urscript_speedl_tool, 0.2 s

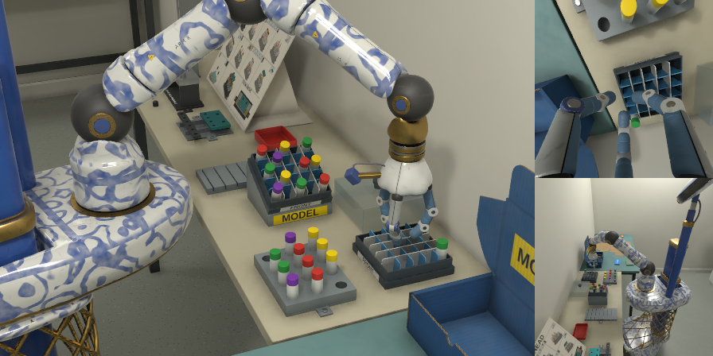R 222 710 1132, 1 100 0, 45 0 89, 28, tips 0 -22 146, 19 11 147, -19 11 147. Base. Camera 818, -1 47 88, 100 2 0

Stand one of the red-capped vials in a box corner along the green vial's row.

speedl(in_tool([0.166, -0.169, 0.001, 0.00, 0.01, -0.52]), a=5)
rq_move(205)
set_thumb([0.000, 0.000, 0.000])
set_index([0.000, 0.000, 0.000])
set_middle([0.000, 0.000, 0.000])
set_base([0.000, 0.000, 0.00])
